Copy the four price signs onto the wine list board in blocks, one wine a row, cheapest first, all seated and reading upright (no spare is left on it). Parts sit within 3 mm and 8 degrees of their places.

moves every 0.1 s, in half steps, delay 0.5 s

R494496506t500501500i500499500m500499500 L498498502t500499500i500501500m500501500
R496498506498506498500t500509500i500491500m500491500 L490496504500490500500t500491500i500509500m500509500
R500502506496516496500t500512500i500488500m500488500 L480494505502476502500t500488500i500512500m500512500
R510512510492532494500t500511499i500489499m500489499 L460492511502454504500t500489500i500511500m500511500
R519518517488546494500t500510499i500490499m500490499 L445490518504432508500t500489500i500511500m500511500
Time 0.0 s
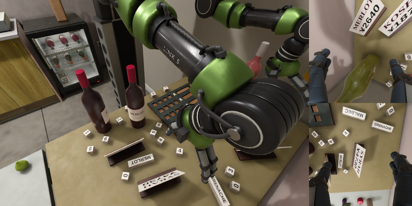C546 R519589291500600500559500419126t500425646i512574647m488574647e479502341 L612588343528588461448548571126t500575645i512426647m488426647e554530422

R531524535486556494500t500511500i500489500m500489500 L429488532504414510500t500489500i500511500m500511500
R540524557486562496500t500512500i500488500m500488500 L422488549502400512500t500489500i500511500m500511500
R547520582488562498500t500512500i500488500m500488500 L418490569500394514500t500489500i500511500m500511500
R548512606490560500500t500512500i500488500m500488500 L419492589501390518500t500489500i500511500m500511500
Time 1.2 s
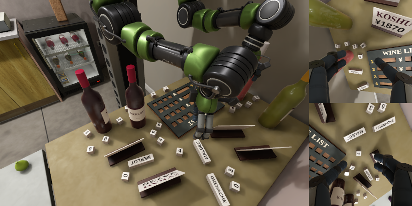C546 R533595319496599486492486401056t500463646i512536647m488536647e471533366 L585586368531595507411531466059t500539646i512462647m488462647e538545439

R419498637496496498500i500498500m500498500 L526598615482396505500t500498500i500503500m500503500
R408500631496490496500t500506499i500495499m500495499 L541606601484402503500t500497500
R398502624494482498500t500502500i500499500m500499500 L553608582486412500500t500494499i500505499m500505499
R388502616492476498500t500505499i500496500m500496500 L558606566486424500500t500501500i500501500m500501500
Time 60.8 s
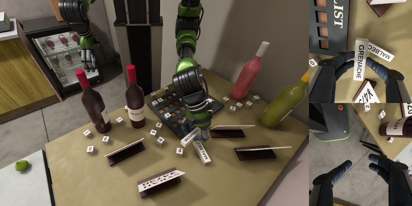C546 R421592400500595467501467405037t500472646i512526646m488526646e418514485 L534622328502600501558500419019t500518644i512482646m488482646e534552426

hold
hold
hold
hold
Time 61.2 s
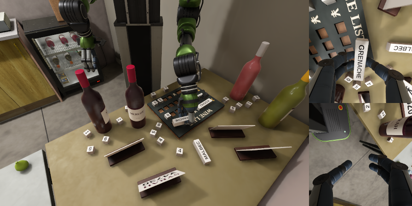C546 R421592400500594467501467406037t500472646i512526646m488526646e418514485 L530622346501600500525500403019t500518644i512482646m488482646e537546446

hold
hold
L500502498
hold
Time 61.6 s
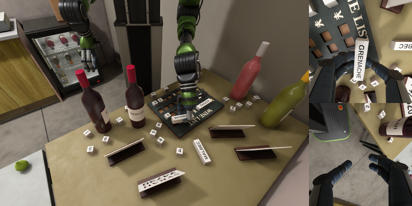C546 R421592400500595467501467405037t500472646i512526646m488526646e418513485 L530623348500600500521500402019t500518644i512482646m488482646e537545448

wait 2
L500498500
R500490500e500490500 L500488500e500490500
R500474500e500474500 L500472500e500474500
R500460500e500458500 L500460498e500458500
R500458498e500456500 L500458498e500456500
R500470498e500468500 L500470498e500468500
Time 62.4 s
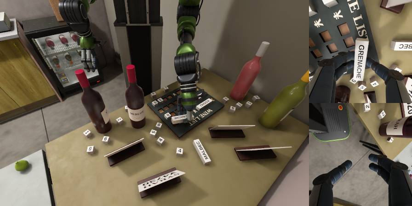C546 R421592400500595467501467405037t500472646i512526646m488526646e418513485 L530623348500600500521500402019t500518644i512482646m488482646e536545448

hold
L500496500
hold
hold
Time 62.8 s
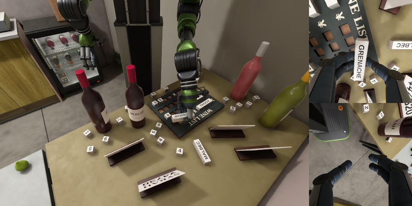C546 R421588400500595467501467405037t500472646i512526646m488526646e418510485 L530619348500600500521500402019t500518644i512482646m488482646e537542448

B499500501
B496499509
B490498523
B484496539
B478494553
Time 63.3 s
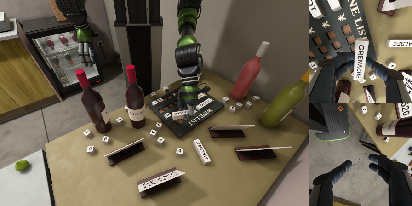C546 R421584400500595467501467405037t500472646i512526646m488526646e418506485 L530615348500600500521500402019t500518644i512482646m488482646e536538448

B473493564
B471493570
B471492570
B472492567
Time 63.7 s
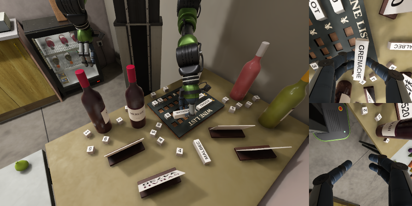C546 R422584399501595468503468405037t500472646i512526646m488526646e416506485 L532616351500600500524500403019t500518644i512482646m488482646e535538451

B475493560
B481495548
Lt500484494i500516494 B487497533
B493499517
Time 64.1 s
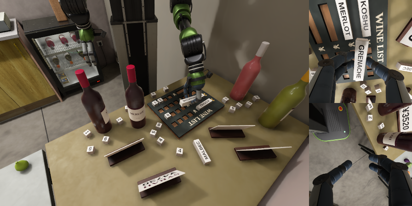C546 R424584401506595468520467408037t500472646i512526646m488526646e403506484 L541615373500600500541500409019t500518644i512482646m488482646e527538472

hold
hold
hold
hold
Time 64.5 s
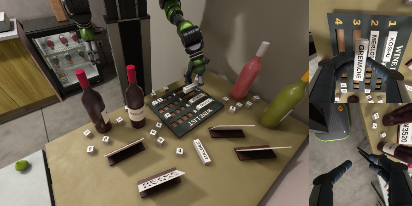C546 R426584403512594469536467413037t500472646i512526646m488526646e391506480 L546615396500600500556500417019t500518644i512482646m488482646e515538491

hold
L498522502
L498548502
L500566500500498500500
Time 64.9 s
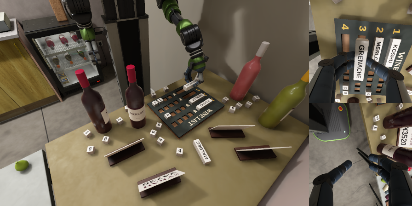C546 R427584403513595470539467414037t500472646i512526646m488526646e390506479 L547615399500600500559500419019t500518645i512482646m488482646e513538493

L500566498
L500546498
hold
hold
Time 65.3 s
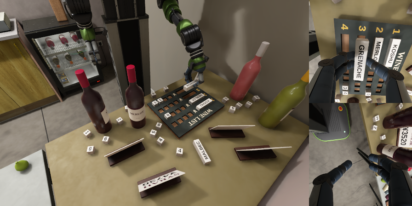C546 R427584403513594470539467414037t500472646i512526646m488526646e390506479 L547616399500600500558500419019t500518645i512482646m488482646e513538493

hold
hold
L500500498
L502502498
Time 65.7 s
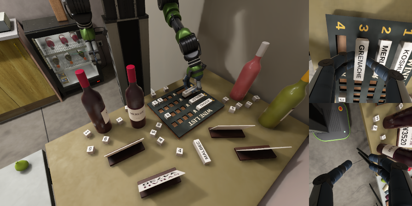C546 R427584403513595470539467414037t500472646i512526646m488526646e390506480 L547627400500600500559500419019t500518645i512482646m488482646e514539490

L502508498
L500512498
L500514500
L500512500
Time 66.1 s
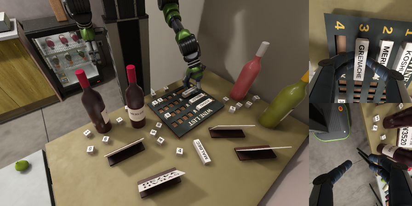C546 R427584403513594470539467414037t500472646i512526646m488526646e390506480 L547628400500600500559500419019t500518645i512482646m488482646e514539490

L500510500
L500508500
hold
L500498498
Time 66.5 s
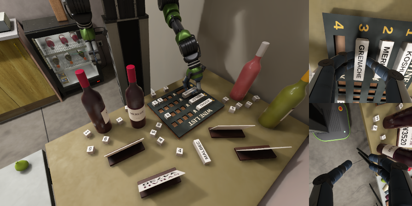C546 R427584403513595470539467414037t500472646i512526646m488526646e390506480 L547629399500600500559500419019t500518645i512482646m488482646e515539490

hold
hold
hold
hold
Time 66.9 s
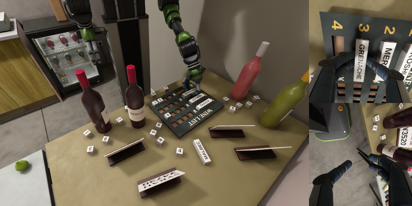C546 R427584403513595470539467414037t500472646i512526646m488526646e390506480 L547631400500600500559500419019t500518645i512482646m488483646e515540489

hold
hold
hold
hold
